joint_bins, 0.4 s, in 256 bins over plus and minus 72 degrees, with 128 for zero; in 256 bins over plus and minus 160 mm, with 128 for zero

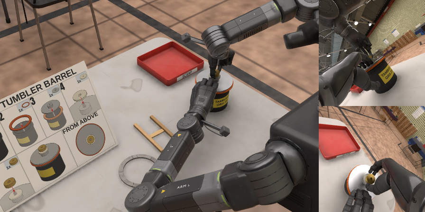R joints 129 18 -119 95 88 -95 133, 546 -140 141, 0 0 -100, 45 -89 0, 33, tips 14 22 124, 24 70 125, 6 70 125, -10 43 56, -22 42 51. L joints 60 34 -72 109 -9 -9 64, 502 -83 85, 40 -69 -60, -29 53 -80, 60, tips 15 -9 125, 21 -84 125, 5 -85 125, -12 -85 122, -27 -87 109. Torso joints 164. Base. Camera -256 828 1062, 56 -50 -66, -66 -75 1

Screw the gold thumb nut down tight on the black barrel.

132 156 128 152 102 172 59 98 128 127 127 128 129 128 128 129 128 128 127 129 128 128 130 129 128 128 129 128 128 128 121 128 128 128 128 128 128 128 128 128 128 128 128 128 128 128 127 128 128 128
